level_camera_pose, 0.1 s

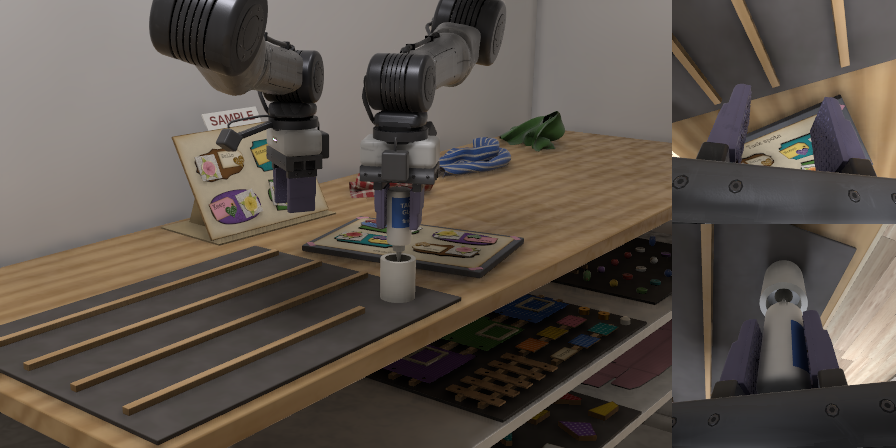R 81 325 1234, 0 100 0, 98 0 -22, 31. L -60 332 1363, 0 100 0, -35 0 94, 50. Base. Camera 441, 0 26 97, 100 0 0
R520581559500600500598500478031 L485583591500600500465500594050 B500500500

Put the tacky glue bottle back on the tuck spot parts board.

R520583559500600500598500478028
